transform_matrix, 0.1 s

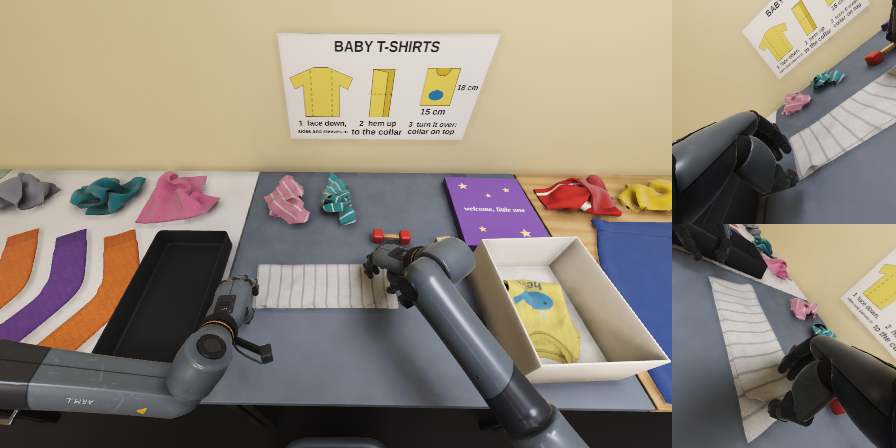R 485 -109 49, 3 1 -100, 77 64 3, 40, tips 17 19 123, 26 75 125, 6 75 125, -15 75 121. L 425 192 58, 36 1 -93, -93 -6 -36, 24, tips 17 -27 123, 25 -67 124, 6 -67 124, -14 -67 121. Base. Head 0 49. Camera 129 0 659, 66 0 -75, 0 -100 0
right matrix: -0.639 0.769 0.028 0.485 0.769 0.639 0.012 -0.109 -0.008 0.029 -1.000 0.049; gripper: 0.040; thumb: 0.017 0.019 0.123; index: 0.026 0.075 0.125; middle: 0.006 0.075 0.125; ring: -0.015 0.075 0.121
left matrix: 0.059 -0.931 0.361 0.425 -0.998 -0.057 0.014 0.192 0.007 -0.361 -0.933 0.058; gripper: 0.024; thumb: 0.017 -0.027 0.123; index: 0.025 -0.067 0.124; middle: 0.006 -0.067 0.124; ring: -0.014 -0.067 0.121
base: 0.000 0.000 0.000
head: 0.002 0.850

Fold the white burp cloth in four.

right matrix: -0.652 0.758 0.027 0.485 0.758 0.652 0.013 -0.106 -0.008 0.029 -1.000 0.051; index: 0.026 0.074 0.125; ring: -0.016 0.075 0.121
left matrix: 0.046 -0.933 0.357 0.423 -0.999 -0.045 0.010 0.193 0.007 -0.357 -0.934 0.060; gripper: 0.025; thumb: 0.017 -0.026 0.123; index: 0.026 -0.067 0.124; middle: 0.006 -0.068 0.124; ring: -0.015 -0.068 0.121
head: 0.000 0.850
